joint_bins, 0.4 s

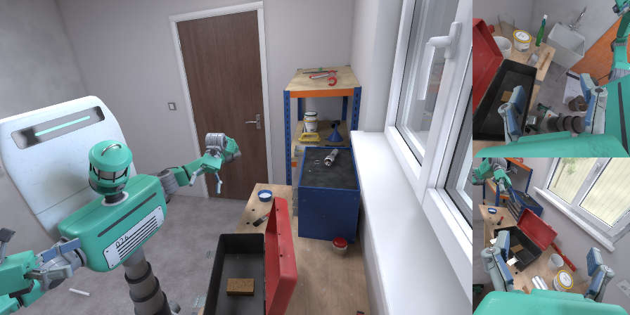R joints 150 88 78 123 -44 -45 156, 368 -306 544, 56 82 -12, 82 -53 24, 116. L joints 103 59 120 121 -57 -60 -145, 386 142 449, 22 -83 -50, -69 -50 53, 90. Torso joints 346. Base. Camera 930 -483 950, -48 77 -43, 87 48 -11

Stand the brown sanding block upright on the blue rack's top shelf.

128 128 128 128 128 128 128 255 133 108 103 121 112 106 169 198 127 128 128 128
